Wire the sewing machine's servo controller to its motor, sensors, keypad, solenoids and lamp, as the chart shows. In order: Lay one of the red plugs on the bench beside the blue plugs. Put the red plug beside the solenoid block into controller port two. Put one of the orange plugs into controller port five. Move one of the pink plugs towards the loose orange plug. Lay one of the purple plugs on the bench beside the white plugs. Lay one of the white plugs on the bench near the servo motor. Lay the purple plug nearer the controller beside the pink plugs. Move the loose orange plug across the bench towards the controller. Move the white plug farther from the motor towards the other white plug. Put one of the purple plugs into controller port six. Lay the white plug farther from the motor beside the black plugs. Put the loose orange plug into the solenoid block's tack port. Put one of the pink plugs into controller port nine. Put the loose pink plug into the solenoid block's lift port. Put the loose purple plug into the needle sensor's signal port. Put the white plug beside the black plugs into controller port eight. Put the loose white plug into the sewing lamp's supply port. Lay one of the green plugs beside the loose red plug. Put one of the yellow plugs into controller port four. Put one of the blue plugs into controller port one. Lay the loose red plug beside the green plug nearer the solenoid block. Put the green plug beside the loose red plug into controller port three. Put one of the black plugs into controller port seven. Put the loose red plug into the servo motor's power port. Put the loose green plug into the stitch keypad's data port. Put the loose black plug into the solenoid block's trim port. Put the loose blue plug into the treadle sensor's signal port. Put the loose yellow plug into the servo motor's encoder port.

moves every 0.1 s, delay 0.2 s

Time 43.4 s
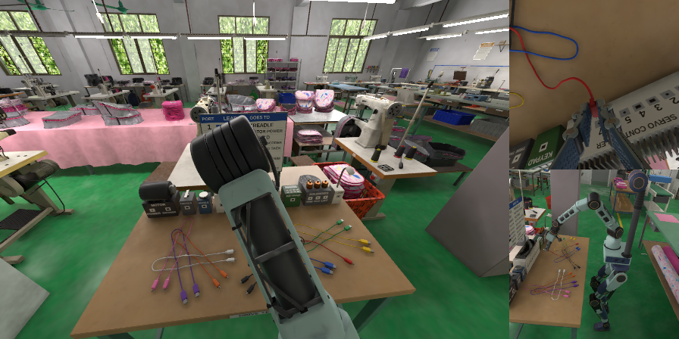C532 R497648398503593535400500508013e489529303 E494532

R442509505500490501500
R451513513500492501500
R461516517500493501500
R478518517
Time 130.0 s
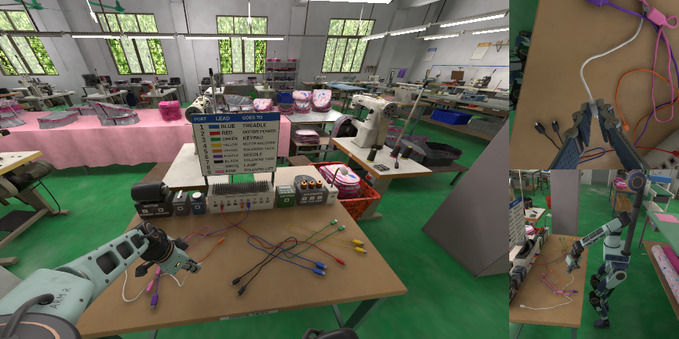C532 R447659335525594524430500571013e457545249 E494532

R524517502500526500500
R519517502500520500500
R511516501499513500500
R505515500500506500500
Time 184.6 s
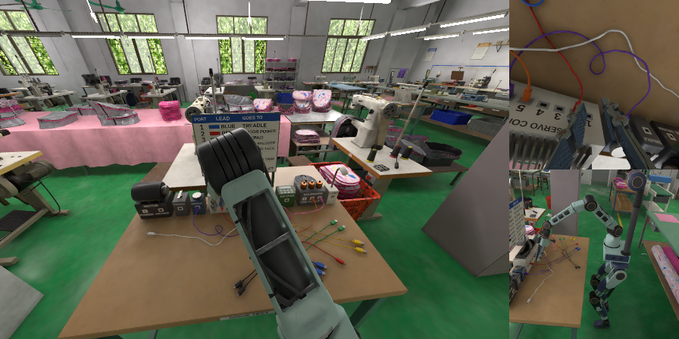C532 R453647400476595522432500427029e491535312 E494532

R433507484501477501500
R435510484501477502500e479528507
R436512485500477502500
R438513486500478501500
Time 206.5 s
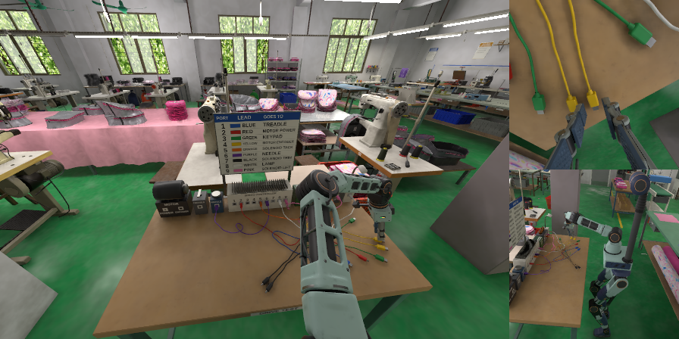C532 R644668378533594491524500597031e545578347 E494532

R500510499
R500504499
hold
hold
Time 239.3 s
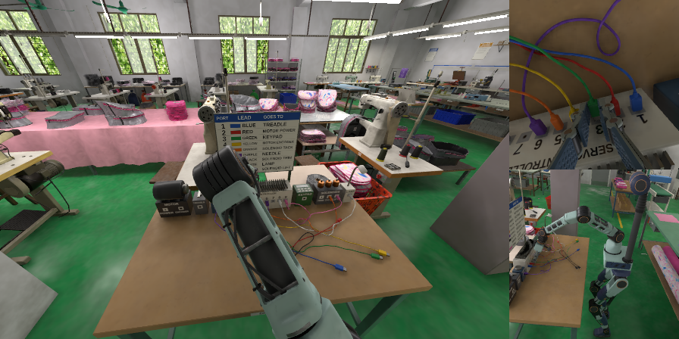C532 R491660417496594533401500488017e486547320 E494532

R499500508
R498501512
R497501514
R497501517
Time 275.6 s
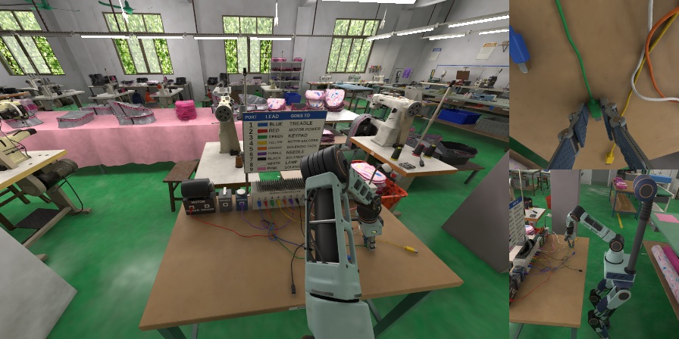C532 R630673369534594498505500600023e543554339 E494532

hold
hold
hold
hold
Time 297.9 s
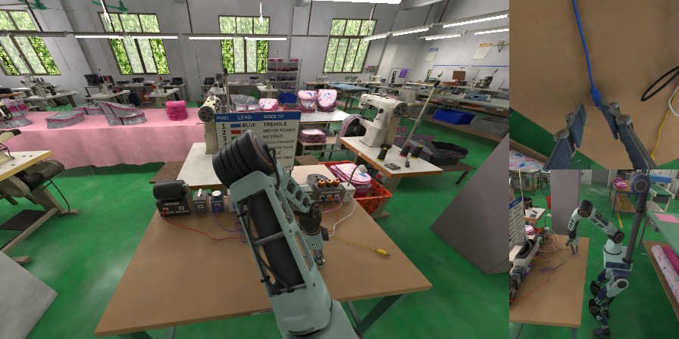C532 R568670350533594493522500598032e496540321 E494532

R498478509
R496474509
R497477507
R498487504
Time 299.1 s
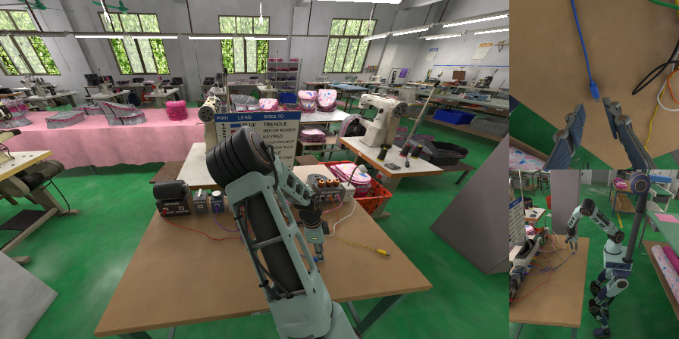C532 R567664350533594493521500598034e494536316 E494532

R501513498
R500508500
R499503499
hold
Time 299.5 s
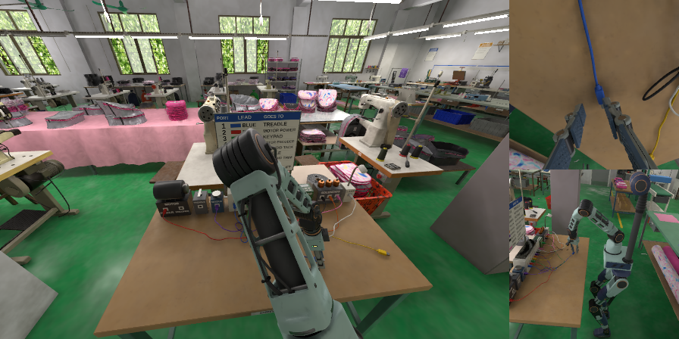C532 R568669349534594493520500598034e496538320 E494532

hold
R500502502
R500502504
R501502506
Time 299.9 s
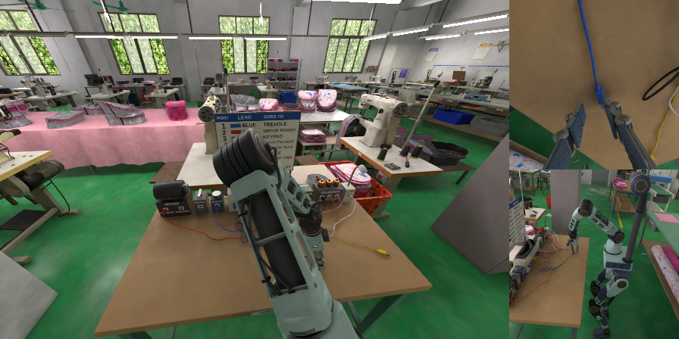C532 R567670349534594494520499598034e496538320 E494532

R501502507
R501501508
R500498508
R498488509
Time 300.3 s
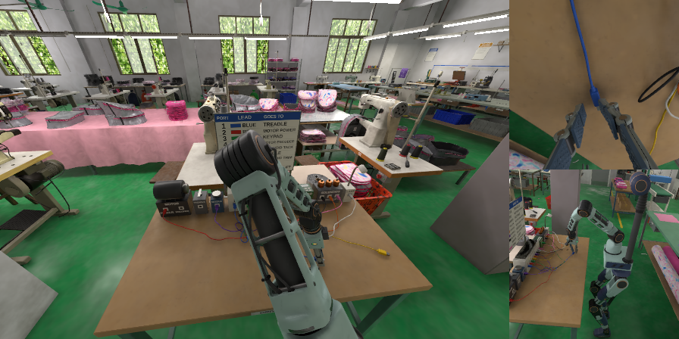C532 R568670352534594493520500598032e496540321 E494532

R497478510
R497474508
R498477507
R498486505
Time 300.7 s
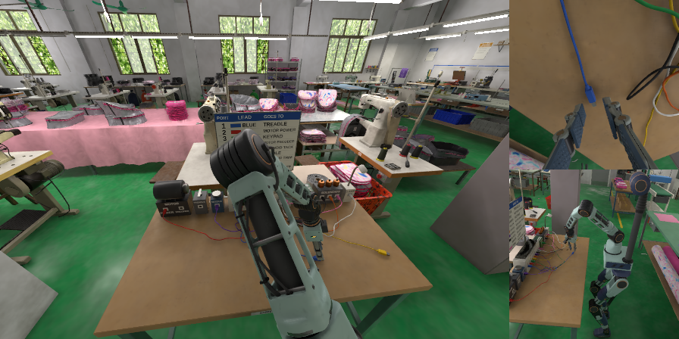C532 R567663355533594493520500598034e495538319 E494532

R499496501
hold
hold
R502510490500498500500
R503519481500496500500
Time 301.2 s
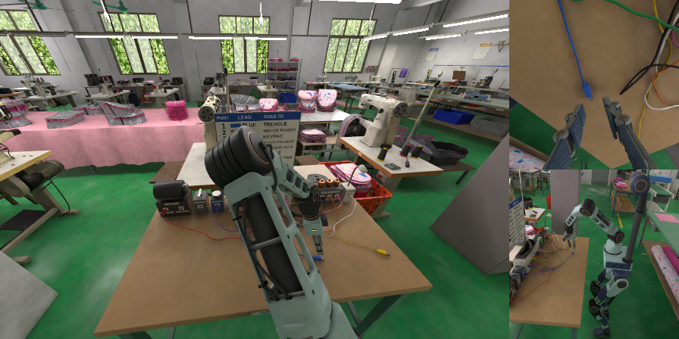C532 R567659356533594493520500598034e494536316 E494532

R503520483500497500500
R501517490500498500500
R500516495
R500513498
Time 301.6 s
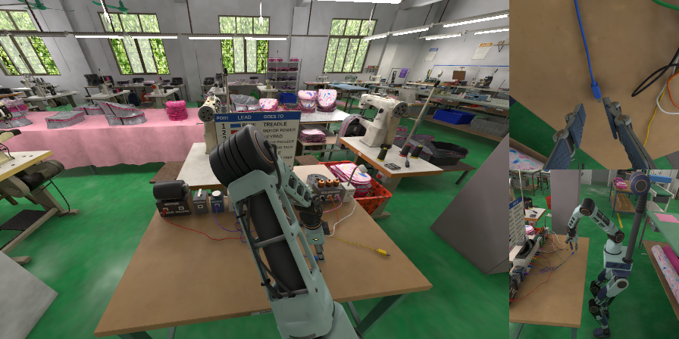C532 R568666350534594494516500599034e497536318 E494532

R501508499
hold
R500503499
hold
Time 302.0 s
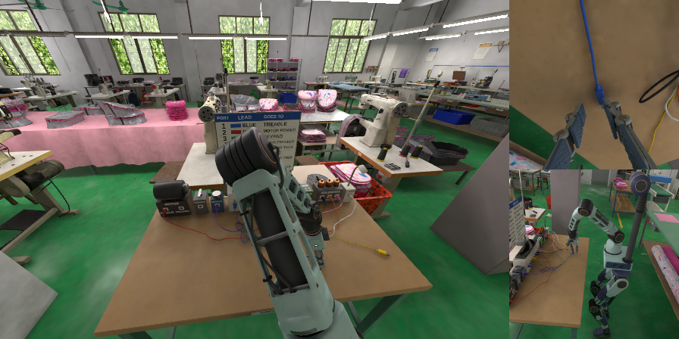C532 R568670350534594495515500599034e498538320 E494532

hold
R500502502
R500502504
R501502506
R501502507
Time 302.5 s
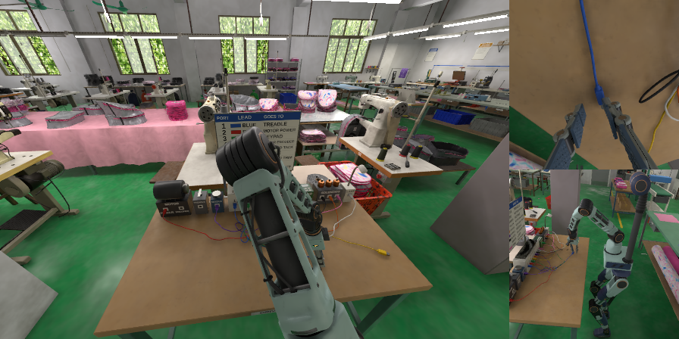C532 R568670350534594495516500599033e498538320 E494532

R501501508
R500498508
R498488509
R497478509
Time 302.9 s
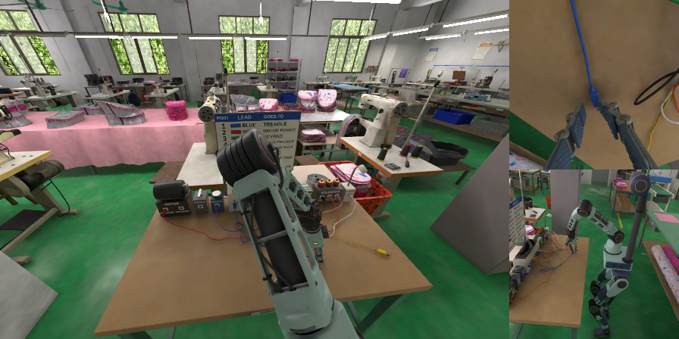C532 R568670353534594495516500599032e498539321 E494532

R496474508
R497477507
R498487505
hold
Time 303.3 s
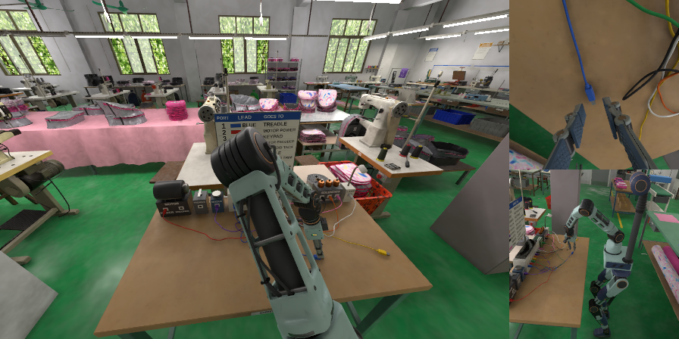C532 R567662356534594495516500599034e496537318 E494532

R501500500
hold
hold
hold
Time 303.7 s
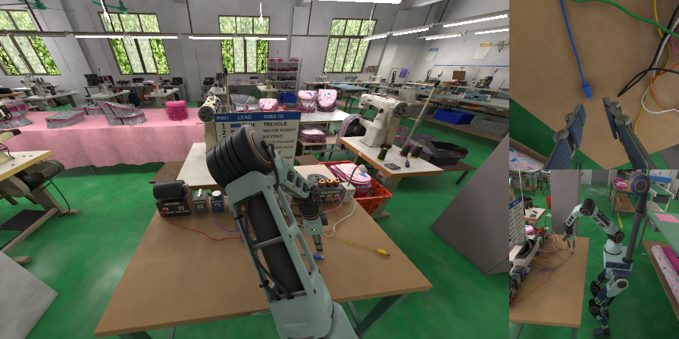C532 R567659357534594494516500599034e495536316 E494532

R502510490500498500500
R503519481500497500500
R503521483
R502517491500499500500
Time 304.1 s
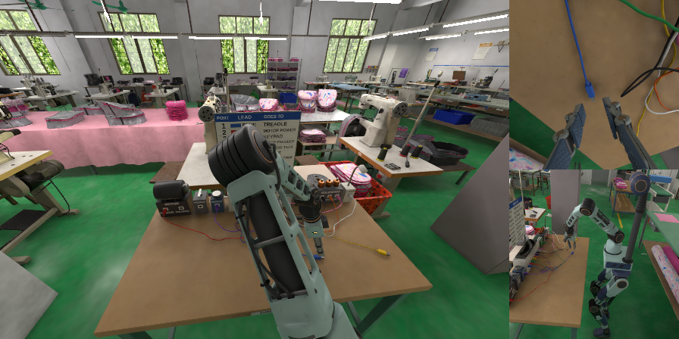C532 R568662354534594495514500599034e495535316 E494532

R501515496
R500513498
R500508499
hold
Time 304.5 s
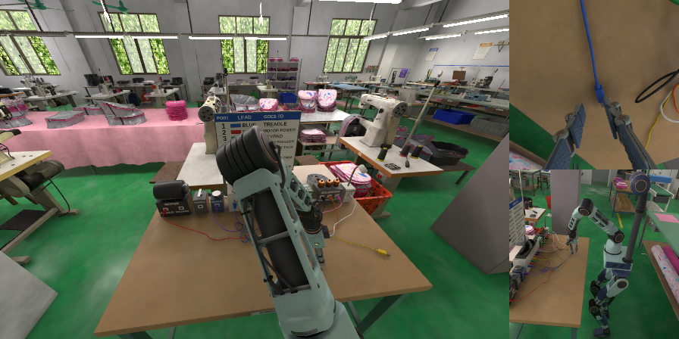C532 R568669351534594496512500599034e498538320 E494532

hold
hold
R500502501
R500502503
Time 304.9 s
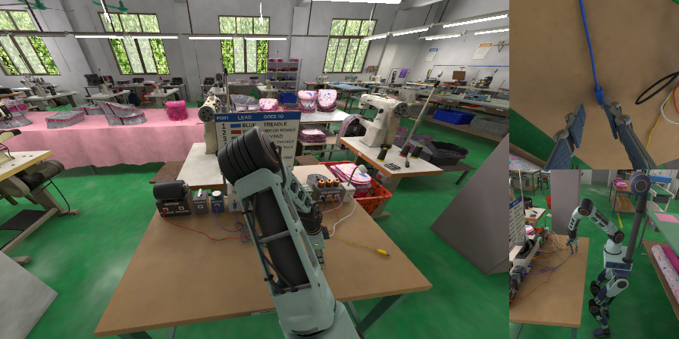C532 R568670351534594496512499599034e498537320 E494532

R500502506
R500502507
R500501508
R500499508
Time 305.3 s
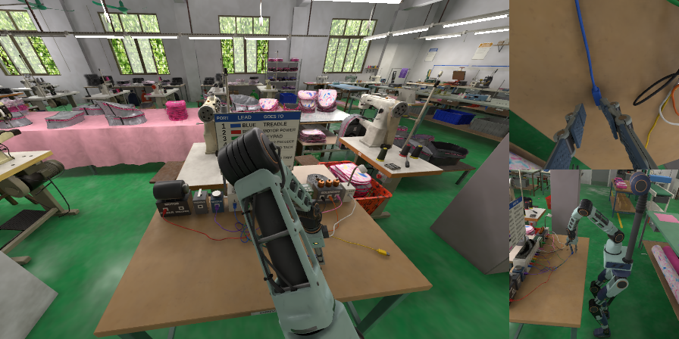C532 R568670353534594496513500599033e498538321 E494532

R499489509
R497478509
R496474508
R496477507
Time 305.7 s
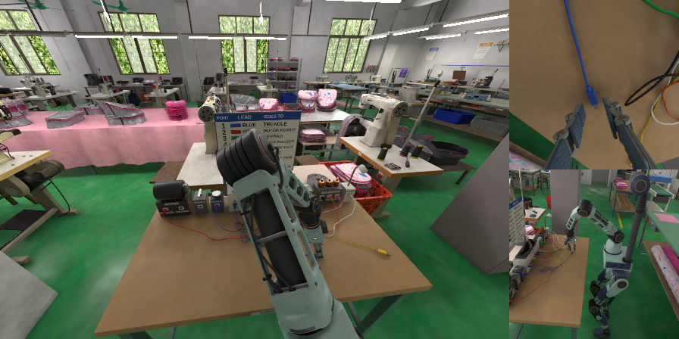C532 R568667356534594495513500599034e497539321 E494532

R498487504
hold
hold
hold
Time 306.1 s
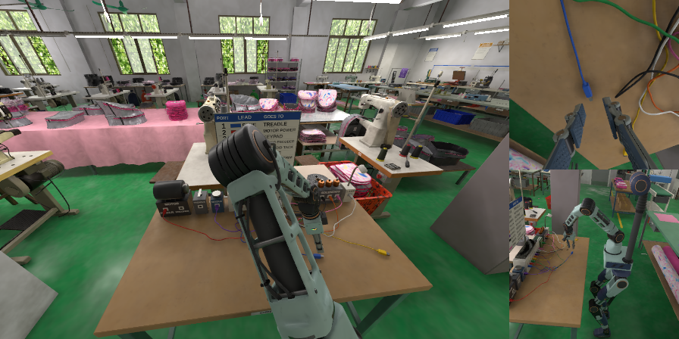C532 R567659359534594495513500599034e496535316 E494532

hold
R502510490500498500500
R504519481500496500500
R503520482500497500500
R502516490500498500500
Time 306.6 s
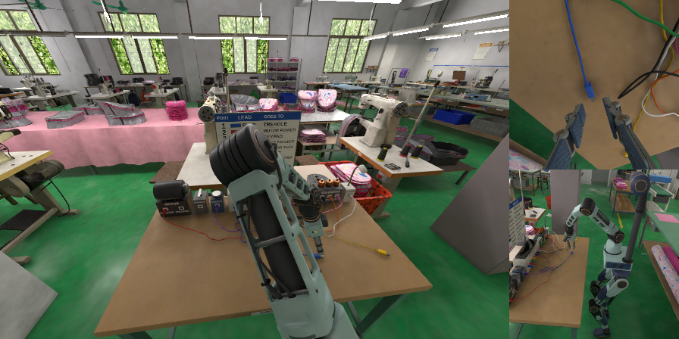C532 R568662356534594496511501599034e496535317 E494532

R500515496
R500513498
R500508499
hold
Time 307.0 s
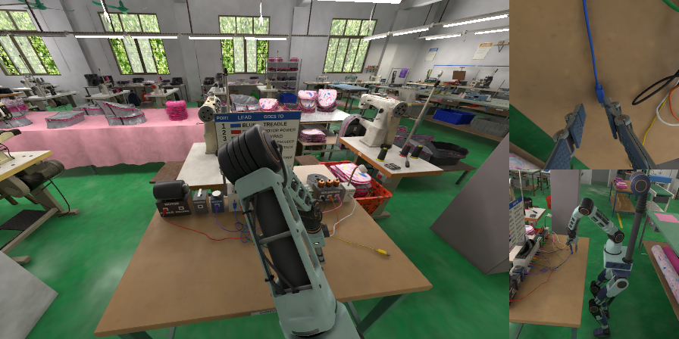C532 R568669352534594497508501600034e499536319 E494532

hold
R500502502
R501502504
R501502506
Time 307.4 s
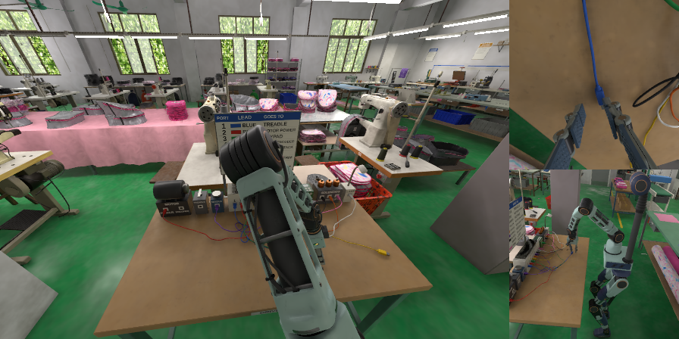C532 R568669352534594498508500600034e499537320 E494532

R500502507
R500501508500500500500
R500498508
R498488508
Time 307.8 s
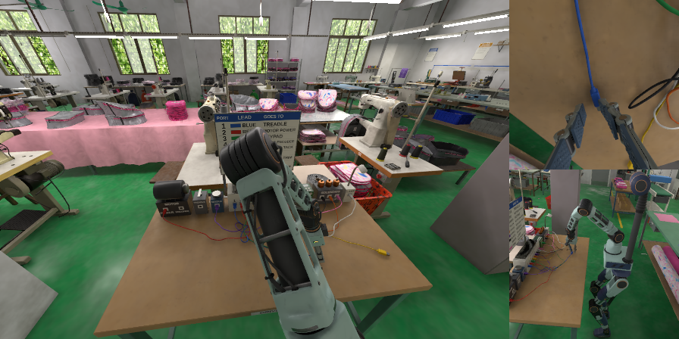C532 R568670355534594497508500600032e499538321 E494532

R496478508
R496474508e490492487
R496477508
R498487505
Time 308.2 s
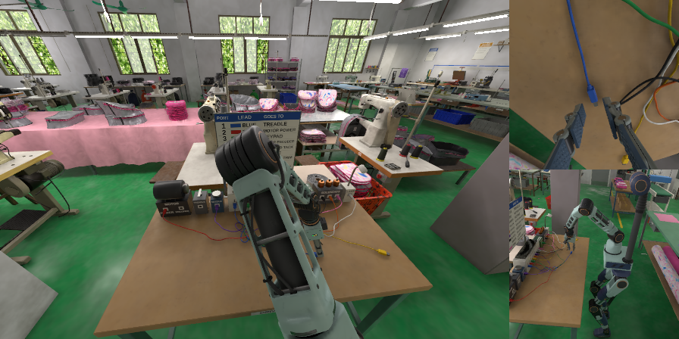C532 R567663358534594497508500600034e498537319 E494532

hold
R500500500
hold
R500502498
R503510491500499500500
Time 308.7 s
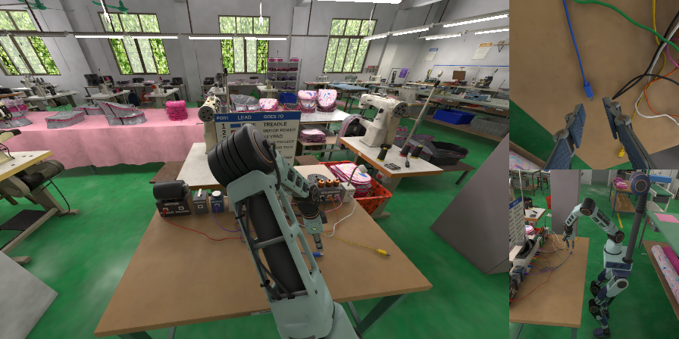C532 R567659360534594497508500600034e495535316 E494532

R506519484
R506520485500499500500
R503517491
R501515496
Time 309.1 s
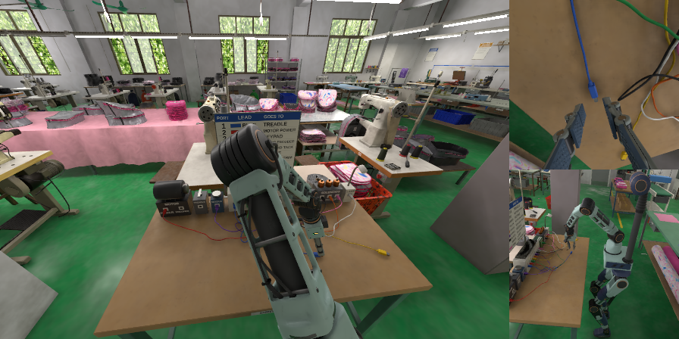C532 R568663356534594497507500600034e497536317 E494532

R500513498
R500508499
hold
hold
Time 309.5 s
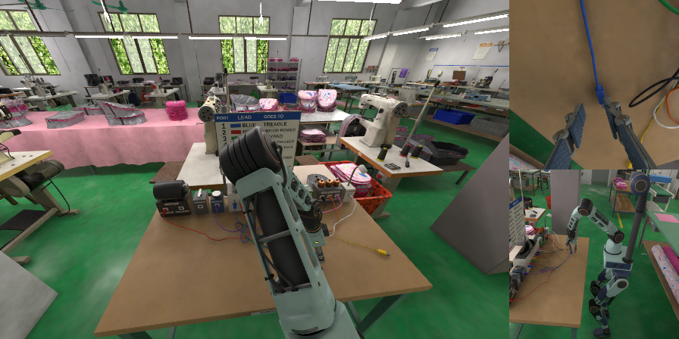C532 R569669354534594498506500600034e499538321 E494532

R500502501
R500502504
R500502506
R500502507
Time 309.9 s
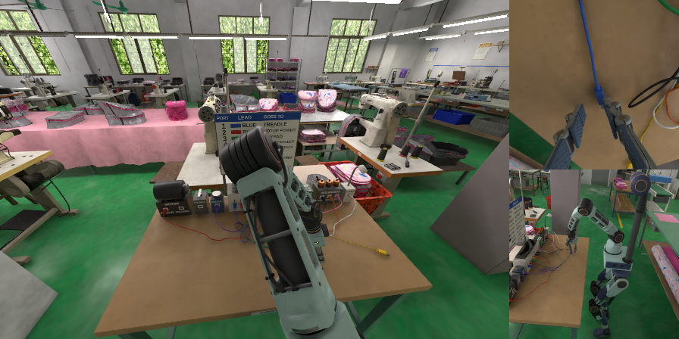C532 R569670354534594498506499600034e499538321 E494532

R500501508
R499498508
R497489508
R496478509
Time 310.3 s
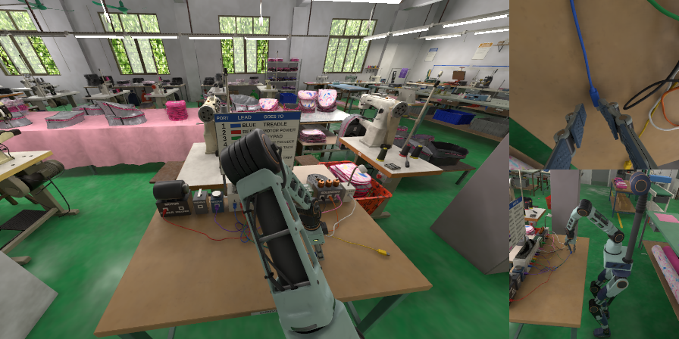C532 R569670357534594498506500600032e499539322 E494532

R496474509
R497478507
R498486504
hold
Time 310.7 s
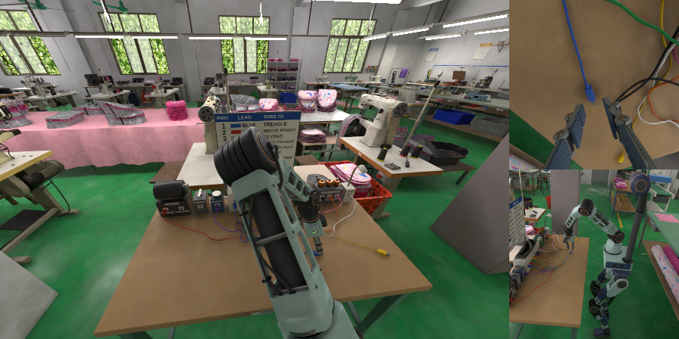C532 R568661361534594498506500600034e496536318 E494532

R500500500
hold
hold
hold
R503511502500498500500
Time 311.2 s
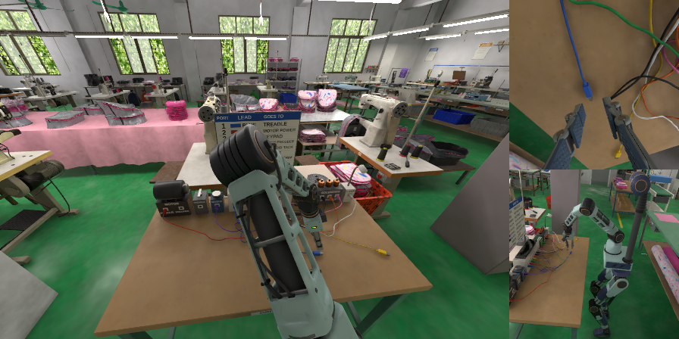C532 R567659361534594497506500600034e496536317 E494532

R506521504500496500500
R506522503
R503516502
R501513501
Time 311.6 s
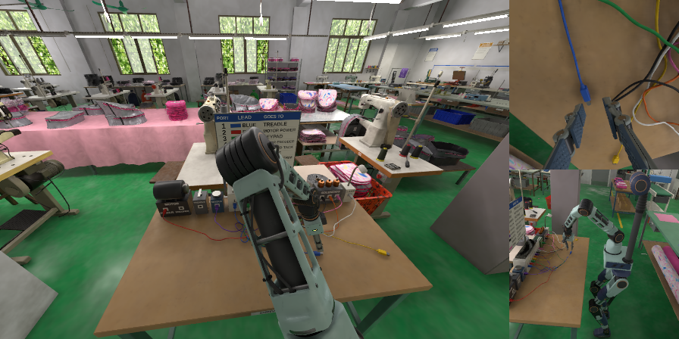C532 R569665362534594498503501600034e498538320 E494532

R500512500
R500507500
hold
hold
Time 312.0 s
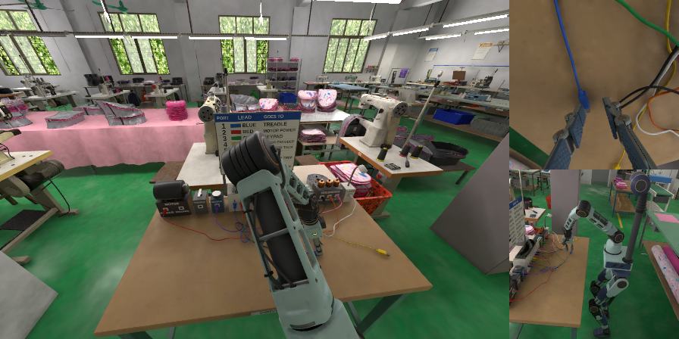C532 R569669363534594498503501600034e499541324 E494532

R500502498
R500502496
R499502494
R499501493
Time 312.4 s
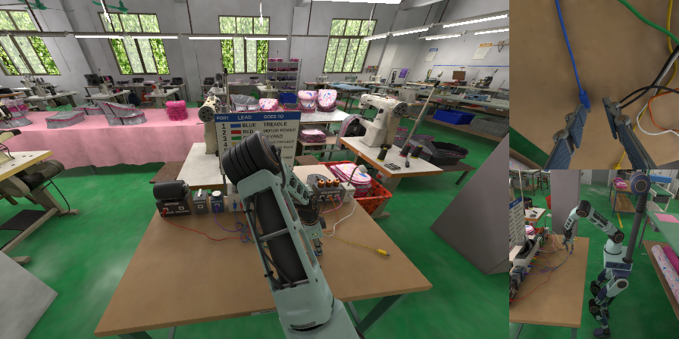C532 R569669362534594499503501600033e499541323 E494532

R499501492
R499499492
R497489491
R496477492
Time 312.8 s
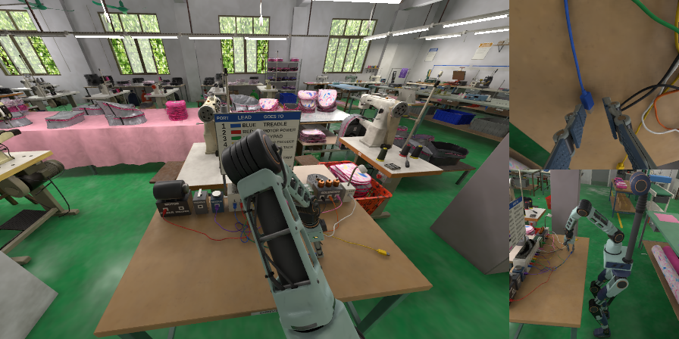C532 R569670359534594499503500600034e500539322 E494532

R495474493
R496478494
R497487496
hold
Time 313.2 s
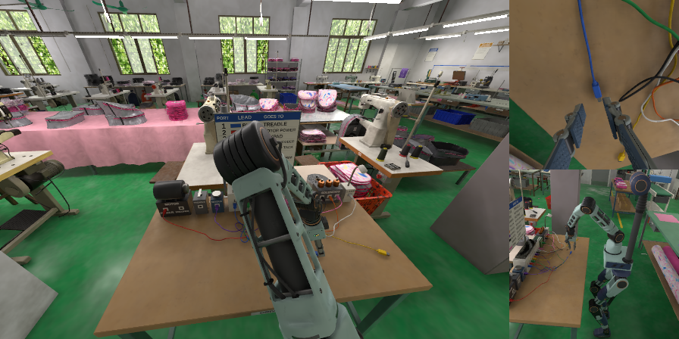C532 R567661356534594499503500600034e498534316 E494532

hold
hold
R504510499
R507520499
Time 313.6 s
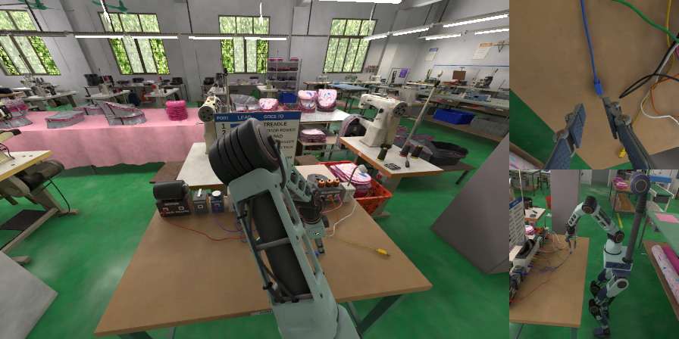C532 R567659355534594499503500600034e497532313 E494532

R506521499500501500500
R503516500
R501513500
R500511500
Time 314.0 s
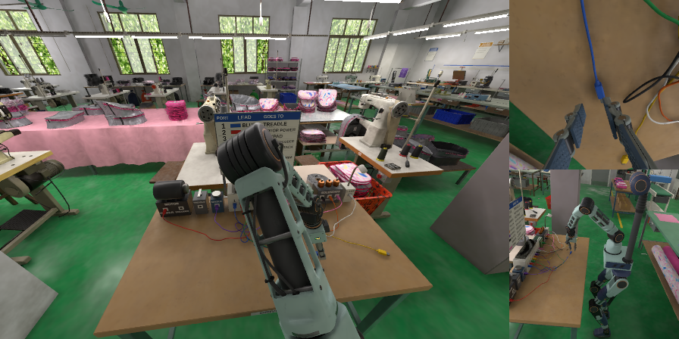C532 R569667355534594498504500600034e499536319 E494532

R500506500
hold
hold
R500502502
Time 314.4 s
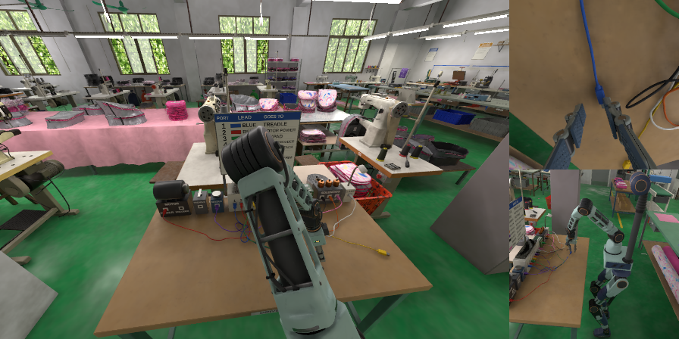C532 R569669355534594499504500600034e500537321 E494532

R500502504
R500502505
R499502505
R499501504
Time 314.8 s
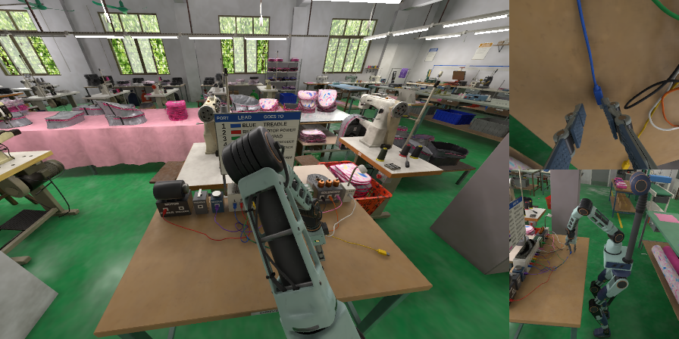C532 R569670356534594499504500600033e500538321 E494532

hold
hold
hold
hold
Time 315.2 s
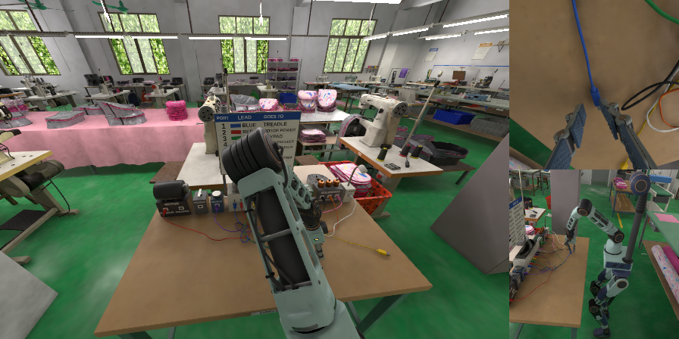C532 R569670357534594499504500600033e500539322 E494532

hold
R500499495
R499496490
R499495486
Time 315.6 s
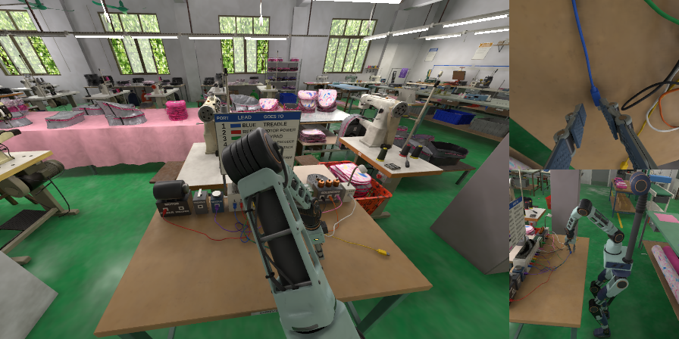C532 R569670357534594499504500600033e500539322 E494532

R500496486
R500501490
R500506495
hold
